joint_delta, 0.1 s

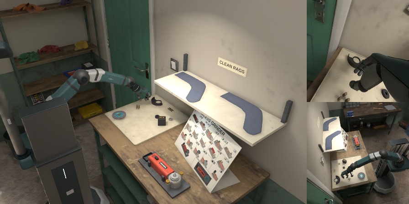R joints 90 48 70 23 20, 87 -729 77, 20 -4 -98, -26 -96 -1, 25, tips 15 26 124, 21 66 125, 4 68 125. Torso joints 577. Base. Camera -1389 152 1139, 70 -47 -54, -56 -83 -2

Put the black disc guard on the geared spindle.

R501614303577500498t500501500i500500501m500499500 B500500500
